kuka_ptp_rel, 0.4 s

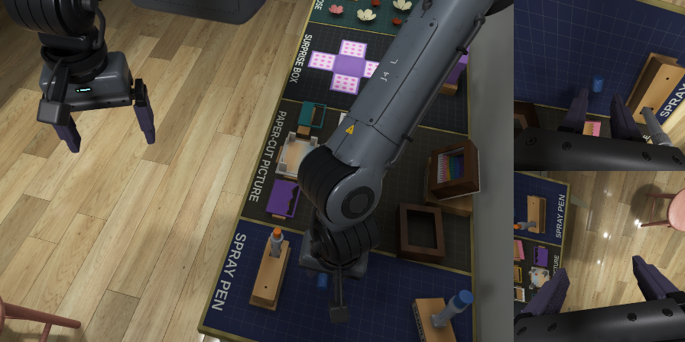R joints 136 0 -117 90 -61 46 -22, 459 41 303, 1 3 -100, 40 -91 -2, 94. L joints -56 141 25 96 -51 29 -39, 470 377 71, -16 -2 -99, 4 -100 1, 34. Torso joints 536. Base. Camera 780 341 752, -57 -16 -81, -27 96 0

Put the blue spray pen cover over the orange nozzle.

L: PTP_REL {A1 -3.92, A2 2.27, A3 -0.23, A4 -4.12, A5 0.23, A6 2.95, A7 -0.38}
